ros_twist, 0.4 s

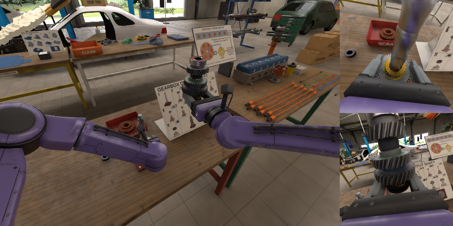R 596 -63 354, 91 42 3, 42 -91 0, 57. L 576 140 107, 76 37 -53, 43 -90 0, 74. Base. Camera 140 3 619, 78 3 -62, 4 -100 0

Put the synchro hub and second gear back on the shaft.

right_twist: {linear: {x: -0.009, y: 0.121, z: -0.022}, angular: {x: 0.01, y: 0.00, z: 0.20}}
right_gripper: {position: 0.043}
left_twist: {linear: {x: -0.086, y: -0.034, z: 0.058}, angular: {x: 0.00, y: 0.03, z: -0.02}}
left_gripper: {position: 0.074}
cmd_vel: {linear: {x: 0.000, y: 0.000}, angular: {z: 0.000}}
